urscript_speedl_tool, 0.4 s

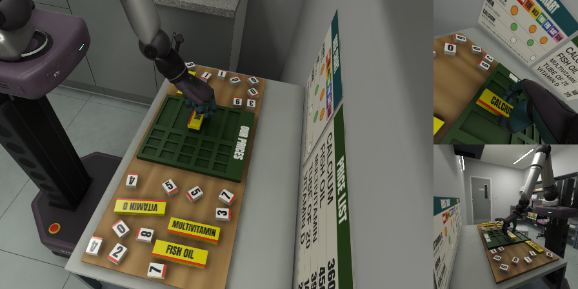R -8 623 602, -1 100 -1, 97 1 -23, 31, tips 15 23 124, 24 69 125, 6 69 125, -10 42 56, -22 41 51. Base. Camera 682, 6 79 61, 100 -7 0

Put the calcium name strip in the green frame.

speedl(in_tool([-0.002, 0.004, 0.003, -0.01, 0.01, -0.01]), a=5)
rq_move(213)
set_thumb([0.000, 0.000, 0.000])
set_index([0.000, 0.000, 0.000])
set_middle([0.000, 0.000, 0.000])
set_ring([0.000, 0.000, 0.000])
set_little([0.000, 0.000, 0.000])
set_base([0.000, 0.000, 0.000])
